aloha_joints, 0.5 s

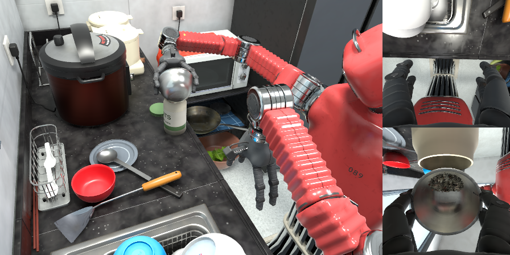R joints 130 93 -109 89 -21 85 13, 449 -430 206, 21 93 -30, -98 22 0, 110, tips 18 -66 147, 18 60 146, -18 66 147, -18 -62 147. L joints 112 12 -72 106 -73 106 8, 399 -23 157, 0 0 -100, 0 -100 0, 126, tips 18 74 147, 18 -74 147, -18 -74 147, -18 74 147. Torso joints 276. Camera 750 371 721, -32 -71 -63, -92 38 5
[1.947, 0.218, -1.264, 1.854, -1.282, 1.844, 0.135, 1.00, 0.018, 0.074, 0.147, 0.018, -0.074, 0.147, -0.018, -0.074, 0.147, -0.018, 0.074, 0.147, 2.275, 1.626, -1.901, 1.558, -0.360, 1.482, 0.225, 0.87, 0.018, -0.066, 0.147, 0.018, 0.060, 0.146, -0.018, 0.066, 0.147, -0.018, -0.062, 0.147, 0.276]

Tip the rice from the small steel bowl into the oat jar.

[1.948, 0.218, -1.264, 1.854, -1.282, 1.844, 0.135, 1.00, 0.018, 0.074, 0.147, 0.018, -0.074, 0.147, -0.018, -0.074, 0.147, -0.018, 0.074, 0.147, 2.246, 1.640, -1.930, 1.535, -0.254, 1.478, 0.145, 0.76, 0.017, -0.048, 0.151, 0.020, 0.028, 0.148, -0.016, 0.046, 0.151, -0.016, -0.038, 0.150, 0.276]
